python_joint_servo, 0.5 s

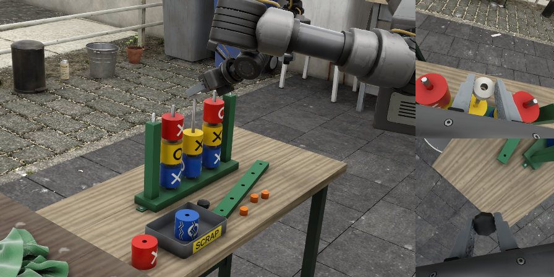R joints 133 31 -125 123 -61 25 -134, 445 -232 328, 0 0 -100, 75 66 0, 29. L joints 104 28 -110 121 -53 -49 -24, 607 116 288, 78 -24 -57, -29 -96 0, 31. Torso joints 731. Base. Camera 56 1536 783, 31 -87 -38, -93 -36 6
right.servo_j([2.328, 0.535, -2.185, 2.154, -1.069, 0.433, -2.339])
right.gripper.move(0.029)
left.servo_j([1.810, 0.493, -1.915, 2.114, -0.930, -0.849, -0.415])
left.gripper.move(0.031)
torso.move(0.731)
base.move(0.000, 0.000, 0.000)

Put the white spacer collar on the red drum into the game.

right.servo_j([2.328, 0.534, -2.185, 2.153, -1.069, 0.434, -2.339])
right.gripper.move(0.018)
left.servo_j([1.669, 0.512, -1.944, 2.072, -0.760, -0.954, -0.600])
left.gripper.move(0.018)
